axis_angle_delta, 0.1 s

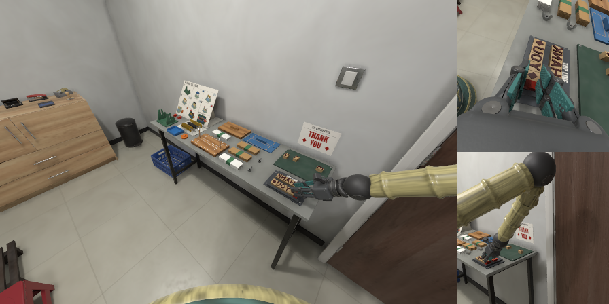R 610 -329 51, 51 55 -67, 74 -67 1, 23. Base. Camera 136 -2 641, 79 -2 -61, -2 -100 0

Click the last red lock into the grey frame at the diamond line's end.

position: 0.0 0.0 0.1; rotation: 1.00 0.06 0.03 0.1; gripper: 1.3
base: 0.0 0.0 0.0
